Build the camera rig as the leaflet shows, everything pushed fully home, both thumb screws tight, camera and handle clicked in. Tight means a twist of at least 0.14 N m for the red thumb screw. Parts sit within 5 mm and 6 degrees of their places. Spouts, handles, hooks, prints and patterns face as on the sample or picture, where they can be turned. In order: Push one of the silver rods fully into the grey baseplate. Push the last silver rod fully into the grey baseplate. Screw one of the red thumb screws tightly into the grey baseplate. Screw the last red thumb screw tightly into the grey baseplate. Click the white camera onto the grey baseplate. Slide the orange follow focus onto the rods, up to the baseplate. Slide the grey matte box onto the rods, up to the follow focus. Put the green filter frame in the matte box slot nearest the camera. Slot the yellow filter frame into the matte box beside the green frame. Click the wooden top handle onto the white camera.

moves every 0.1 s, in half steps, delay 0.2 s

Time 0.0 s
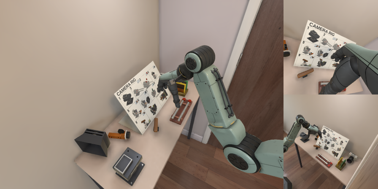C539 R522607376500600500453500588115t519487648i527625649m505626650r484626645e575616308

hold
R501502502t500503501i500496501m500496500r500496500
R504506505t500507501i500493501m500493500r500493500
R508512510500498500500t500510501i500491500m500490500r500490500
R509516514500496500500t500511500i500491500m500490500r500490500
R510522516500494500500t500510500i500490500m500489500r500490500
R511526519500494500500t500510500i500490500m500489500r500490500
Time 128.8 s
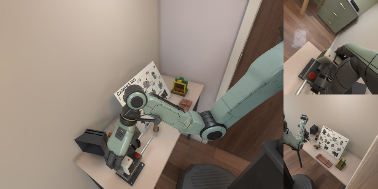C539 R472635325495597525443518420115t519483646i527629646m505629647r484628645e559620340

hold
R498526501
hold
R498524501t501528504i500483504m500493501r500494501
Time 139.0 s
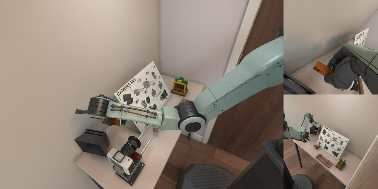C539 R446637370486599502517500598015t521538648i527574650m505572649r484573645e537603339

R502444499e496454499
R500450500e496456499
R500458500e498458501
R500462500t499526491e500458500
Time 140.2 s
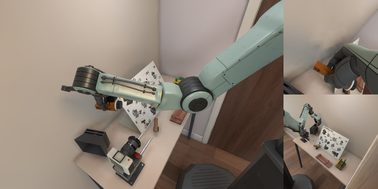C539 R446607370486599502517500598016t521538648i527574650m505572649r484573645e536575339

hold
hold
hold
hold
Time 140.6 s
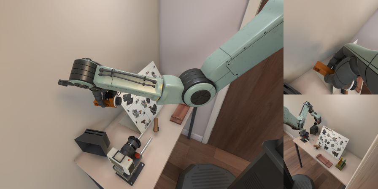C539 R447603370486599502517500598016t521538648i527574650m505572649r484573645e537568339

hold
R513508500
R529522498
R550536497
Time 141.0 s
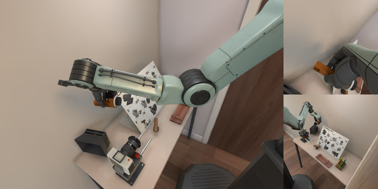C539 R447603370486599502517500598016t521538648i527574650m505572649r484573645e537569339

R569544497
R582554497501502497500t498526490
R589558499501506497500
R588562497499510498500
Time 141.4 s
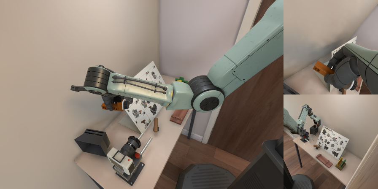C539 R457610369486599502517500598016t521538648i527574650m505572649r484573645e547577339

R585566495499516498500
R579572496500518500500
R574576493500520500500
R571580490499522498500
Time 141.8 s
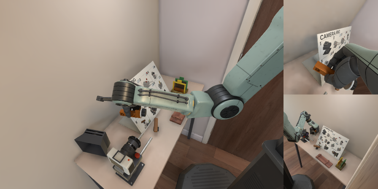C539 R476624369487599503525500597015t520538648i527573650m505572650r484573646e564587339

R566582489499522498500
R555580489499522498500
R547574488499520498500
R531554487499518498500
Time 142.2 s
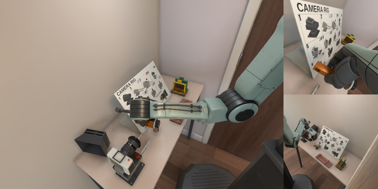C539 R491640367487599505538500592015t520538648i527573650m505572650r484573646e577592339

R514534485498514501500
R497516480498508501500
R488504479
R491498486
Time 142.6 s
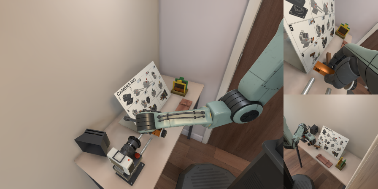C539 R500655364488599507553500585015t520538648i527573650m505572650r484573646e579593338

R498498494
hold
hold
R497498497
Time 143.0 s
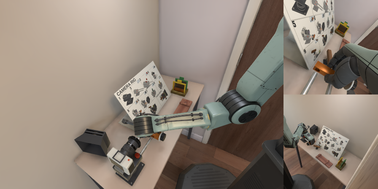C539 R498656361488599507554500584015t520538648i527573650m505572650r484573646e577592337

R494500494
R493500492
R493498492498500501500
R494498489
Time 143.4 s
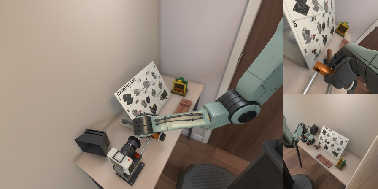C539 R497656360488599507553501585015t520538648i527573650m505572650r484573646e576592337

R494500489
R494500489
R492498490
hold
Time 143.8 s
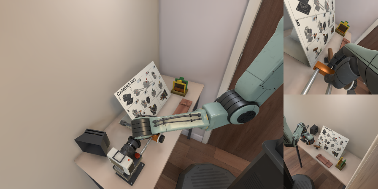C539 R496656358488599506554501584015t520538648i527574650m505572650r484573646e575591337

R497500497
hold
hold
R496498495
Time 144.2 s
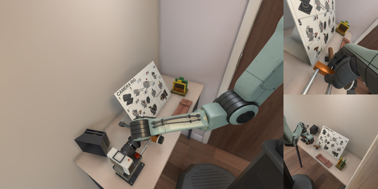C539 R495656357488599506554501584015t520538648i527574650m505572650r484573646e574591336

R492498490
R492498490
R493500492501500497500
R495500493
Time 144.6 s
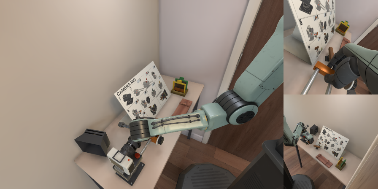C539 R494656356488599506554501584015t520538648i527574650m505572650r484574646e573590336

hold
hold
R500500500t498519494i499487497m500495498r500496499
R500498500t499507498i500496499m500498499r500499500
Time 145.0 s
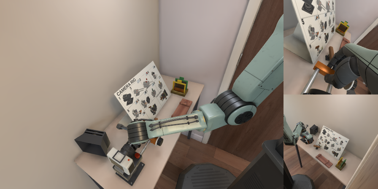C539 R494656355489599507554500584016t520538648i527574650m505572650r484574646e571590335

R500488500t500499500i500500499m500501500r500501500
R501480502i500501499
R501478502498502501500r500501500
R502484506497504503500t500500499i500501500m500500499r500501500
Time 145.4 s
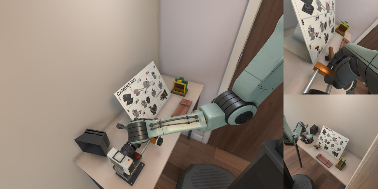C539 R494655355489599507553500585019t520536648i527575650m505574650r484574646e572590335

R503488516494506506500t500498499i500503500m500502499r500503500
R507490525491510510500t500494500i500507500m500508500r500508500
R513492536486514514500t500490501i500509501m500511501r500510500
R520494544480516516500t500489501i500511500m500512500r500512500
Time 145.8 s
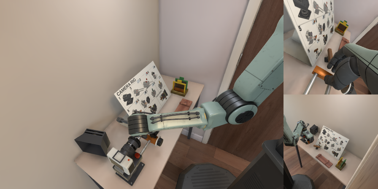C539 R494651357486599503557506582022t520535648i527577649m505576649r484577646e573590336

R530500543479518514500t500488501i500511500m500511500r500511500
R539508537481522511500t500488500i500511500m500511500r500511500
R545518531482524504500t500488500i500511500m500511500r500511500
R548524523483526500500t500489500i500511500m500511500r500511500
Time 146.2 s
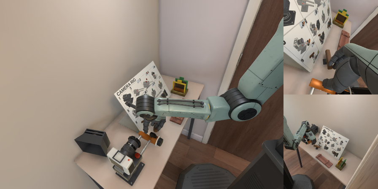C539 R498650365475596491565524572050t520522649i527591650m505590650r484591646e581593341

R543528513485524499500t500489500i500511500m500511500r500511500
R534530505487520498500t500489500i500511500m500511500r500511499
R521526499491514499500t500489500i500511500m500511500r500510499
R509522497496508499500t500489500i500511500m500511500r500510500
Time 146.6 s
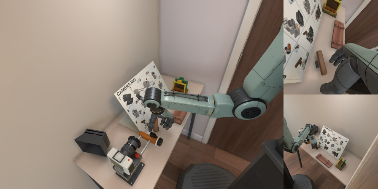C539 R508656369471594484577533555078t519507649i527605650m505605650r484606646e587594344

R501518496t500489500i500509500m500511500r500510500
R496518495t500493500i500506500m500507500r500507500
R492510488r500504500
R487502481
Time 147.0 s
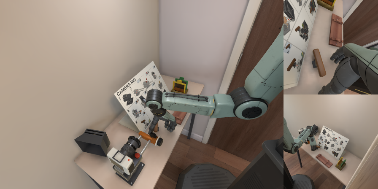C539 R510661369471594482580534549107t519492649i527619650m505619650r484619645e589595344

R478500467
R471500455
R465500449t497494498
R462502446
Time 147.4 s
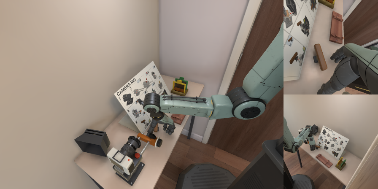C539 R507662364470594483580534549105t522496650i527621650m505620650r484621646e586594343

R468502450t495491497
R472500457t495489497
R477500466t494488497
R479498471t493488497
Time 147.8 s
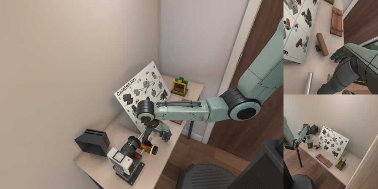C539 R500662354471594483580534549104t523497650i527620650m505620650r484621646e580593342

R483498474t493489496
R483498474498498501500t494489496
R483498476t494489497
R483502474t493485496
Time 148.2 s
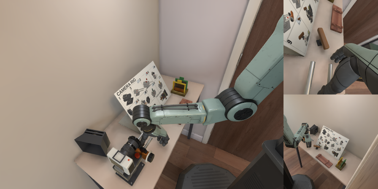C539 R496662348471594483581534549106t521496649i527620650m505620650r484621646e576592340

R484504478t491481494
Rt489476493
R488502483t488473491
Rt487470490
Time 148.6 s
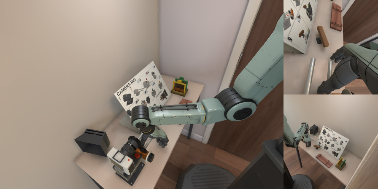C539 R495661346470594483581534547097t525504652i527620650m505620650r484621646e575591340

R489500487t485466488i500502500m500502500r500502500
R494500494500496500500t484463486
R499496503500498500500t483463485
R499482503t483460482i500503499m500504499r500504500
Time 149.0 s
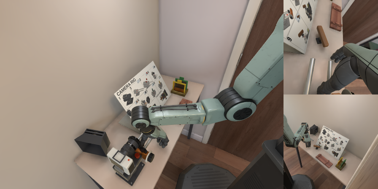C539 R495662346471594483581534547099t525503651i527621650m505621650r484622646e575591340

R498470501t485460481i500506497m500507498r500507498
R503470503499496504500t486463480i500509496m500508497r500508497
R513476506501496508500i500508496
R527482518505492507500t503497498i500509496
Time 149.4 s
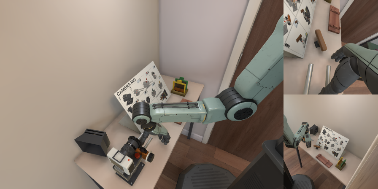C539 R498659349472594483582533546115t520489648i527625649m505626649r484627645e576592340

R530476525506484511500t503503501
R535472534513472512500t505506502
R537468538519464512500t506509504
R529464534524458513500t506508505
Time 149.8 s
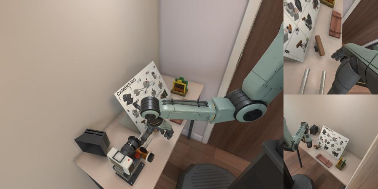C539 R502654352467593484577536552115t513470639i527629648m505631647r484632643e585594341

R518460528528454513500t504506504
R504456524529454511500
R494456519530454506500t501502500
R482456515529454505500
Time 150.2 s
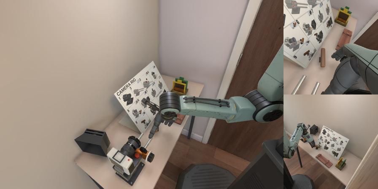C539 R508645361462592489548530582115t519480644i527629648m505631647r484632643e602596341

R467454509529452503500
R455454503529452498500
R444456498528454496500
R434456493526454495500
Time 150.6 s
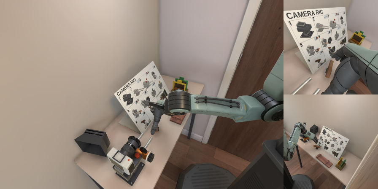C539 R503634364463593496513510599115t519481644i527629648m505631647r484632643e608596341

R426458488525454491500
R416460485523454488500
R409462481523452486500
R405466476520454484500
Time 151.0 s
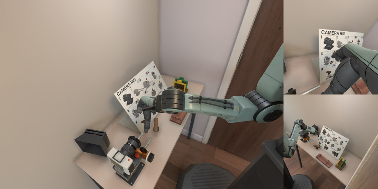C539 R487625362470595502477490597115t520481644i527629648m505631647r484632643e601596340

R402472475519456483500
R400478476517456481500
R398484474513458483500
R398492474511460483500
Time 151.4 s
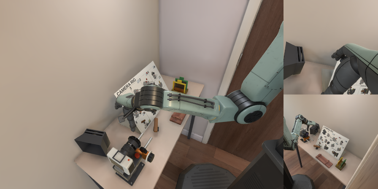C539 R466618357481598509443482580115t520481644i527629648m505631647r484632643e583593338

R400500474510458481500
R403514477510458481500
R410526481509460482500
R430540487505466485500
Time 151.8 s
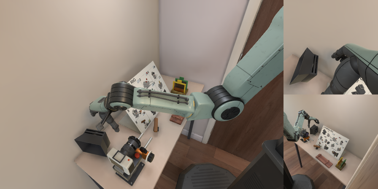C539 R444617352493599515418486555115t520481644i527629648m505631647r484632643e561586337

R453548493503472490500
R475546500501482496500
R491536503500494500500
R499522504
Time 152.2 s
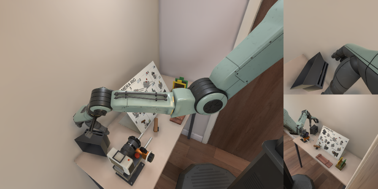C539 R430626350500598519406494533115t520481644i527629648m505631647r484632643e547577337

R501508502
R500502500
hold
R502502499i501506497m500501500
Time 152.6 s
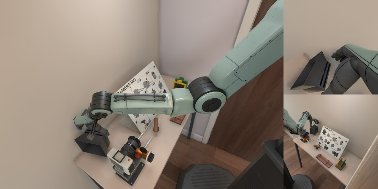C539 R429629350499598519405493532115t520481644i527629648m505631647r484632643e546576338

R499512503499500503500t500497498i501509495m500504498r500503498
R498526505500500506500
R496536506501500508500i500507496
R496538506499500509500r500501499
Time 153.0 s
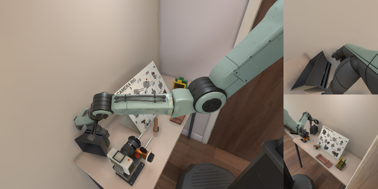C539 R429631350498598519406492532115t520480643i527632647m505633646r484634642e546576338

R496536506499500509500i500505497
R496532506501500508500i500505497
R497526503499500504500i500505497
R500522500499500503500
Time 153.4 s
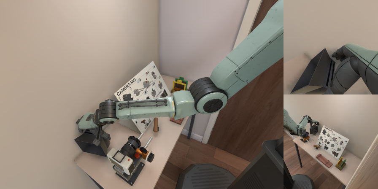C539 R427640352492598519406486532115t520479642i527633646m505635645r484635640e547577339

R500518500
R500518500i501505497
R503518501i501505496
R503518501i501505495
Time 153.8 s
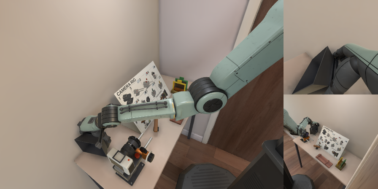C539 R427644352490598518407484532115t520479642i527634645m505635645r484635640e547577339

R503514501i501505495
R500508500i501502496
Ri500497501
Ri499498501m500498501r500499501
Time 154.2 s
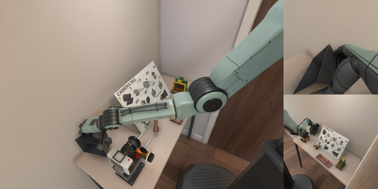C539 R427647352490598518407484532115t520479642i528639641m505635645r484635640e547577339

Rt500504503i499494504m500494503r500495503
Rt500507505i500493505m500491505r500492505
Rt500510505i500490506m500489503r500490504
Rt500511504i500495503m500489502r500489502
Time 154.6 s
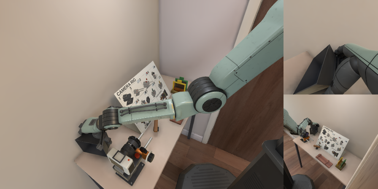C539 R427647352490598518406484532115t519480644i527635643m505631647r484632642e547577339

Rt500503501m500501500r500496501
Rt500515504i500489504m500499501
Rt501531505i500480505m500493501
Rt501545504i500472506m500486501
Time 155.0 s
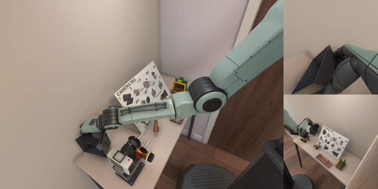C539 R427647352490598518407484532115t519485647i527633646m505625649r484622645e547577339

Ri500472506m500486501
Rt501536502m500484501
Rt501535502
Ri500473506
hold
